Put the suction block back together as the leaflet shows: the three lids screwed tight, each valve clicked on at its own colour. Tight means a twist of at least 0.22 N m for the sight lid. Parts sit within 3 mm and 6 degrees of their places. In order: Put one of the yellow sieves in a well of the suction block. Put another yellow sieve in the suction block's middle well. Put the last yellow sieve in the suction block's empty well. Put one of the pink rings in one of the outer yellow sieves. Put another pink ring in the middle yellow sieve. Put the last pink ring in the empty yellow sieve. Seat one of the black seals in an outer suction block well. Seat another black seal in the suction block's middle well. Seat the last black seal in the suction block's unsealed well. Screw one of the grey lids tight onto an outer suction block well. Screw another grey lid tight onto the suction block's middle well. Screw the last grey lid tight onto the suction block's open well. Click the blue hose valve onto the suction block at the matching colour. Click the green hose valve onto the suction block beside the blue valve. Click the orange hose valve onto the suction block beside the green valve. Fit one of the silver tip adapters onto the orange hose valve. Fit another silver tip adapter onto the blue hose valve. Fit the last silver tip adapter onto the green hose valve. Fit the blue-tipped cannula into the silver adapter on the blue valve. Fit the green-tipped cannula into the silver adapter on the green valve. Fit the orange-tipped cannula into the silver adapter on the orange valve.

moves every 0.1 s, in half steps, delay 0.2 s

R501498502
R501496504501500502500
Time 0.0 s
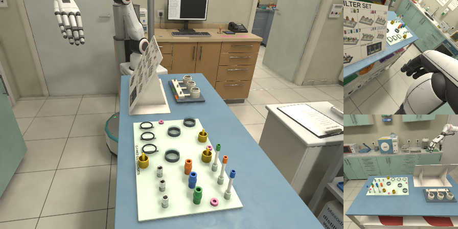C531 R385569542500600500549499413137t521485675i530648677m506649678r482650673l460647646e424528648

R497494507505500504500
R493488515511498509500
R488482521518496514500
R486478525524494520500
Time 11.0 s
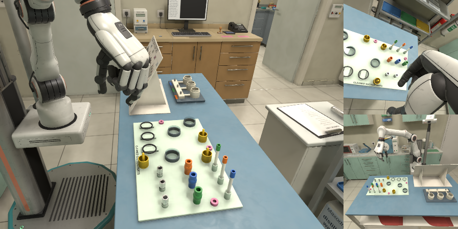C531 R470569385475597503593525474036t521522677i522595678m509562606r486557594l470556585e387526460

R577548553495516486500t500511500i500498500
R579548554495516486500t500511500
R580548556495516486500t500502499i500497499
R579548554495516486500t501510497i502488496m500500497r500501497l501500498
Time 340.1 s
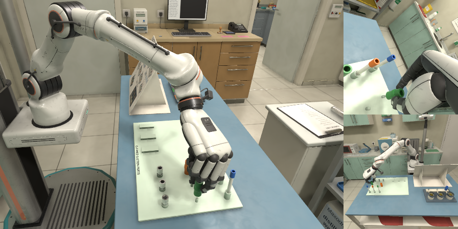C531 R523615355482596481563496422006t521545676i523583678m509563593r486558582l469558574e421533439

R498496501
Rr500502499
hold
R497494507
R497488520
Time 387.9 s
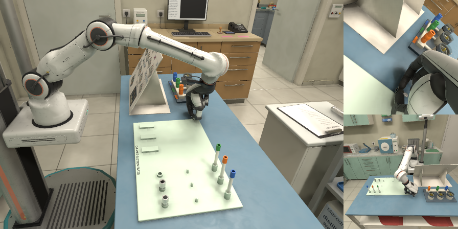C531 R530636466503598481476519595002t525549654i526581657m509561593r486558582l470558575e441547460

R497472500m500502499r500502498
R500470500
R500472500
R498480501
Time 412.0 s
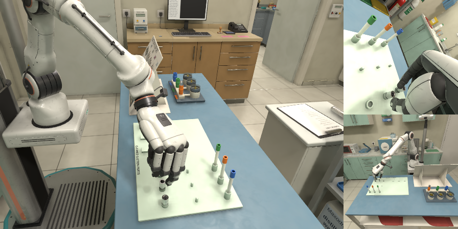C531 R498620364488597477575494434013t521542677i522591678m509562606r486557594l470555585e399517449

R498522504
R498518501
R500512500
R498506501
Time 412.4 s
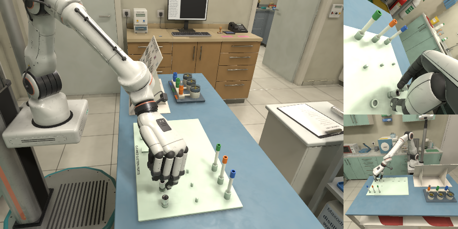C531 R498625365487597477575494434013t521542677i522591678m509562606r486557594l470555585e400518448

hold
hold
hold
Rt500503500i500497500
Rt500505500i500495500
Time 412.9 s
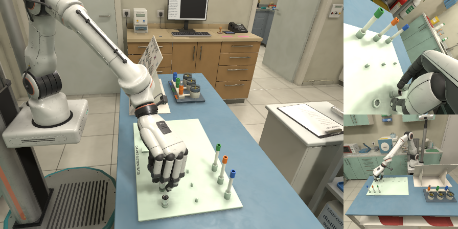C531 R498627364487596477575494434013t521542677i522591678m509562606r486557594l470555585e401518447

Rt500505500i500495500
Rt500505500i501495500
Rt500504500i501495500
Rt500504500i501495500
Rt500502499i500497499m500500499
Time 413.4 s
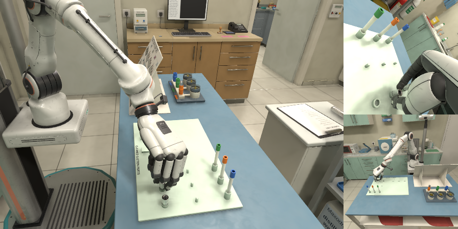C531 R498627364487596477575494434006t522547677i522586678m509562606r486557594l470555585e401518447

Rt501506498i501493498m500500497r500500498l500501498
R498498501t501511496i502489496m500499495r500500496l501500496
R498490501t501513496i502489496r500500496l501500496
R498480501t501513496i502488496m500500495r500500496l501501496
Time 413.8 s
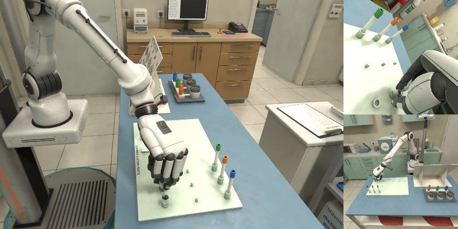C531 R498627364487596477575494434004t522548677i523583678m509562605r486558593l470555584e401518447

R498468501m500500495r500500496l501501496
R498460501r500500496
R498464501m500500496r500501496l500501497
R498476501i501488496m500500496r500501496l500500497
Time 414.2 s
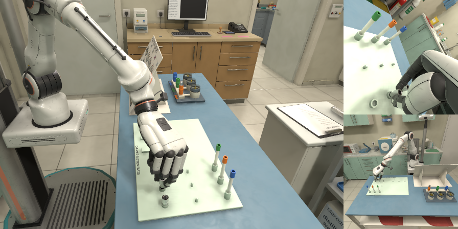C531 R498623364487596477575494434002t522550676i523583678m509562599r486557588l470557579e400518448

Rt501512497m500500496r499501496l500501497
R500494500m500500496r499501496l500501497
hold
Rm500501497r500502498l500501498
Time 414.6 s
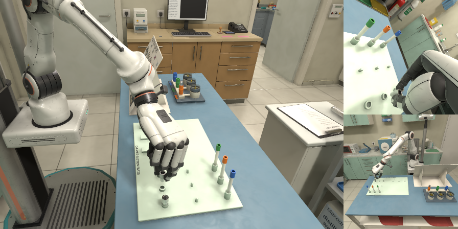C531 R498618365488596477575494434002t522550676i522583678m509562594r486558583l470557575e398517449

R498498504
R499496513m500502498r500502499l500501499
R503490528
R509482553
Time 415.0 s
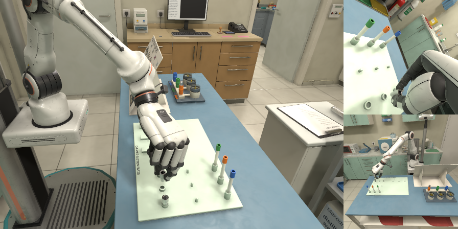C531 R498618365487596477575494434002t522550676i522583678m510563590r486560580l469559572e398517449

R512476578
R515472595
R516470602
R519470605
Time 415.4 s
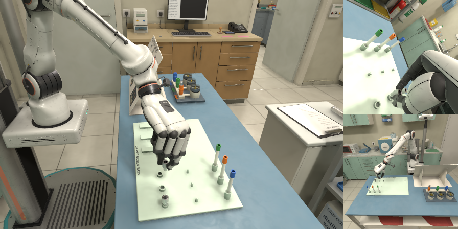C531 R500615375488597477575494434003t522550676i522583678m510564589r486560580l469559572e395515454

R519470605
R518470603
R517468606
R517470606
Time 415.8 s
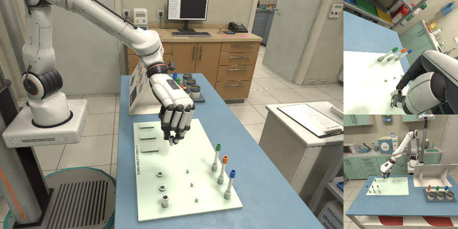C531 R504608397488596476575493434003t522550676i522583678m510564589r486560580l469559572e391513461

R517472606
R517474606
R515476610
R511482608
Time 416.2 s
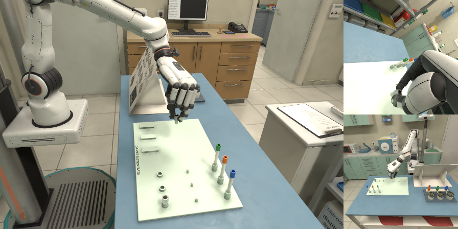C531 R508602420488596476575493434003t522550676i522583678m510564589r486560580l469559572e390512466

R511486611501498502500
R508490610
R505494610
R503498611
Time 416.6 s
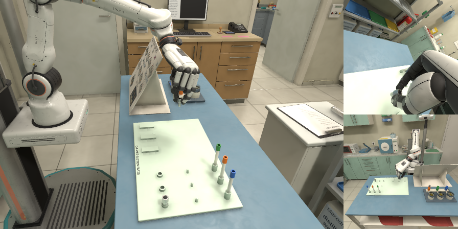C531 R512598443488596476575493435003t522550676i522583678m510564589r486560580l469559572e391513470

R502502609
R501504610
R498504610
R496504611
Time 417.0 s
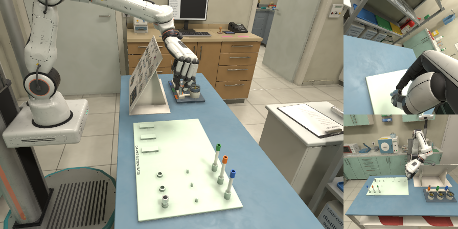C531 R513597467488596476576493435003t522550676i522583678m510564589r486560580l469559572e395514475

R494506608
R492510609
R490510609
R488510607
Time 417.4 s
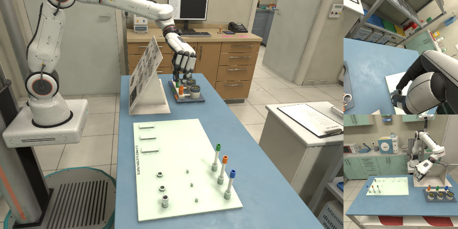C531 R513598491488596476576493435003t522550676i522583678m510564589r486560580l469559572e400517482

R487510608
R489512604
R488512607
R488512607
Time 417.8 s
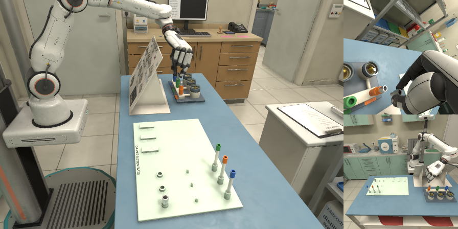C531 R511601515488596476576493435003t522550676i522583678m510564589r486560580l469559572e406521492

R487510605
R487508595
R491508583
R493506559
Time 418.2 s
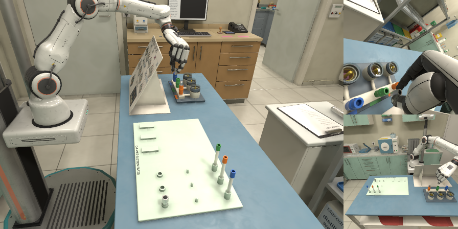C531 R509603539487596476576494435003t522550676i522583678m510564589r486560580l469559572e411530505

R495504538
R498500514
R500498503
hold
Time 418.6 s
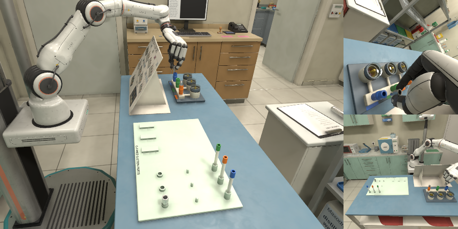C531 R508605553487596476576494435003t522550676i522583678m510564589r486560580l469559572e415537513

hold
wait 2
R499496496
R498496494
hold
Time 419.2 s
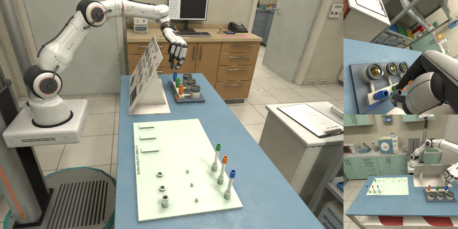C531 R508605554487596476576494435003t522550676i522583678m510564589r486560580l469559572e415537514

hold
R499498498
hold
R500500500
R504502505
R504504509
